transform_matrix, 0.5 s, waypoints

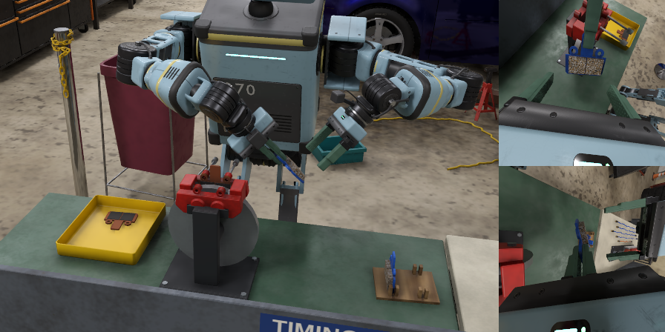R 489 122 312, -29 63 -72, -33 64 69, 5. L 455 210 313, 26 -64 -72, -94 -33 -5, 102. Base. Camera 1724 270 932, -87 -15 -46, -19 98 2
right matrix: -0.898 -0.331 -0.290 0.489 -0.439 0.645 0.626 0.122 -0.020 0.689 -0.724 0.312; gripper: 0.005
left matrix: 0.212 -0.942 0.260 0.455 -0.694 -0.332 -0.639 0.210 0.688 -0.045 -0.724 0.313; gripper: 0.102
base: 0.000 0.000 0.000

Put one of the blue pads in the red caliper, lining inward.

right matrix: -0.744 -0.597 -0.302 0.511 -0.661 0.590 0.463 0.087 -0.098 0.544 -0.833 0.350; gripper: 0.000
left matrix: -0.110 -0.988 0.111 0.455 -0.808 0.023 -0.589 0.266 0.579 -0.155 -0.801 0.298
